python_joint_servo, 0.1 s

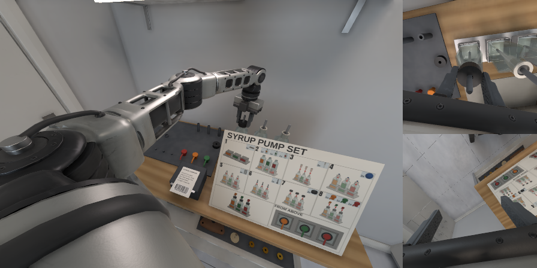R joints -18 131 40 103 -49 94 -144, 370 -284 432, 0 0 -100, 0 100 0, 110. L joints 87 26 -88 41 88 -89 -165, 608 283 189, 0 0 -100, 1 -100 0, 42. Torso joints 482. Base. Head 44 40. Camera 101 60 546, 55 54 -64, 70 -71 0
right.servo_j([-0.318, 2.290, 0.696, 1.796, -0.850, 1.644, -2.520])
right.gripper.move(0.110)
left.servo_j([1.527, 0.461, -1.543, 0.717, 1.541, -1.548, -2.879])
left.gripper.move(0.042)
torso.move(0.482)
base.move(0.000, 0.000, 0.000)
head.move(0.776, 0.690)

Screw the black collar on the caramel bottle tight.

left.servo_j([1.524, 0.462, -1.543, 0.719, 1.540, -1.544, -2.878])
left.gripper.move(0.052)
head.move(0.773, 0.690)
